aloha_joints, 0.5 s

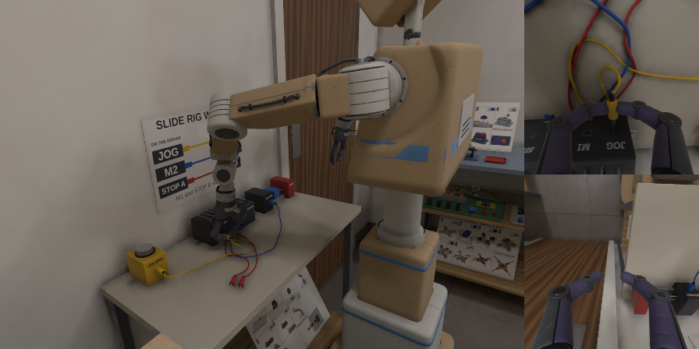R joints 100 50 -112 124 -71 -14 71, 360 -310 162, 20 0 -98, 0 100 0, 26, tips 0 -21 146, 0 21 146. L joints 84 21 -124 70 -51 2 51, 462 259 31, 9 0 -100, 3 100 0, 7, tips 0 13 129, 0 -10 130. Torso joints 622. Base. Camera -210 879 550, 60 -73 -32, -78 -62 -6
[1.467, 0.366, -2.157, 1.219, -0.887, 0.036, 0.892, 0.05, 0.000, 0.013, 0.129, 0.000, -0.010, 0.130, 1.741, 0.879, -1.957, 2.159, -1.234, -0.250, 1.242, 0.20, 0.000, -0.021, 0.146, 0.000, 0.021, 0.146, 0.622, 0.000, 0.000, 0.000]

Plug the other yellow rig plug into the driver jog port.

[1.458, 0.327, -2.163, 1.119, -0.886, 0.087, 0.854, 0.00, 0.000, 0.000, 0.121, 0.000, 0.012, 0.115, 1.741, 0.879, -1.957, 2.159, -1.234, -0.249, 1.241, 0.20, 0.000, -0.021, 0.146, 0.000, 0.021, 0.146, 0.622, 0.000, 0.000, 0.000]
